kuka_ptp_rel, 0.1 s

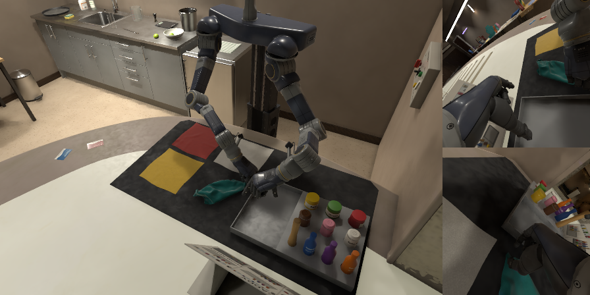R joints -29 50 -57 48 62 -52 -48, 355 280 25, 9 2 -100, -26 97 0, 15, tips 15 26 124, 15 68 125, 7 43 74, -10 40 66, -22 39 59. L joints 73 52 -47 72 78 -91 -64, 478 433 178, 8 -7 -99, -68 72 -11, 72, tips 15 12 123, 15 -106 124, 6 -44 74, -10 -40 66, -22 -39 59. Torso joints 792. Base. Camera 1011 797 989, -51 -53 -67, -69 72 -4

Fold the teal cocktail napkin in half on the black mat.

R: PTP_REL {A1 0.20, A2 0.08, A3 -0.03, A4 0.49, A5 -0.16, A6 -0.36, A7 0.35}
R: GRIP(14.8)
L: GRIP(71.6)
